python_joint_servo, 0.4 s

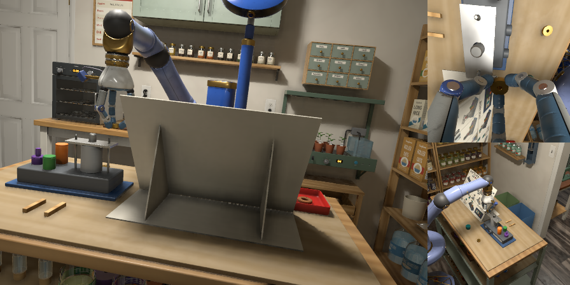R joints 26 35 57 68 -29 91 -153, 561 53 188, -1 0 -100, -100 4 0, 21, tips 0 -17 146, 16 9 146, -17 9 146. Torso joints 499. Base. Camera 1144 658 313, -87 -45 -18, -47 88 11
arm.servo_j([0.460, 0.611, 0.994, 1.194, -0.504, 1.588, -2.665])
arm.gripper.move(0.021)
arm.move_thumb(0.000, -0.017, 0.146)
arm.move_index(0.016, 0.009, 0.146)
arm.move_middle(-0.017, 0.009, 0.146)
torso.move(0.499)
base.move(0.000, 0.000, 0.000)

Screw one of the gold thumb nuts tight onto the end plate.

arm.servo_j([0.328, 0.733, 0.999, 0.974, -0.603, 1.690, -2.915])
arm.gripper.move(0.006)
arm.move_thumb(0.000, -0.009, 0.142)
arm.move_index(0.004, 0.002, 0.140)
arm.move_middle(-0.006, 0.003, 0.140)
